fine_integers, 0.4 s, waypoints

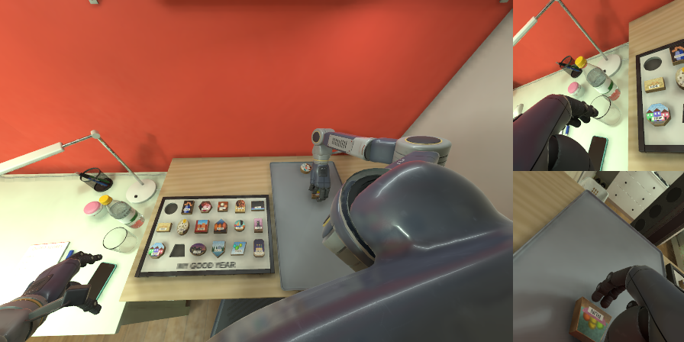R 293 -467 33, -2 1 -100, -85 53 3, 51, tips 15 14 124, 24 79 125, 7 79 125, -10 41 66, -21 40 59. L 330 272 187, 0 0 -100, -100 0 0, 96, tips 15 12 123, 21 -106 124, 4 -106 125, -13 -107 122, -28 -104 102. Base. Head -31 52. Camera 96 -39 673, 53 -31 -79, -51 -86 0
29270,-46657,3281,15160,-27364,-366,5068,1479,1364,12434,2357,7925,12536,677,7940,12523,-978,4051,6591,-2108,3956,5938,32958,27186,18659,22191,-22224,86,9600,1504,1199,12308,2111,-10567,12423,401,-10621,12530,-1255,-10690,12154,-2815,-10437,10222,0,0,0,-5336,9063

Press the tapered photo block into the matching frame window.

29233,-46744,2410,15010,-27450,-359,3781,1486,2006,12435,2357,7169,12539,675,7187,12521,-980,4050,6600,-2083,3960,5944,32979,27161,18656,22182,-22217,83,9600,1504,1199,12309,2111,-10567,12423,401,-10621,12530,-1255,-10690,12154,-2815,-10437,10222,6,0,-2,-5334,9063
